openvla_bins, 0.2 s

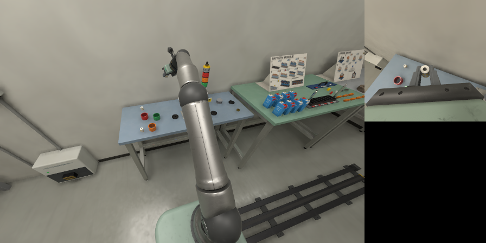R -113 -325 839, -52 8 85, 74 -47 49, 20. Base. Camera 1396, 0 -72 -69

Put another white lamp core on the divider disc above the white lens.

154 119 109 128 128 128 23 128 128 128
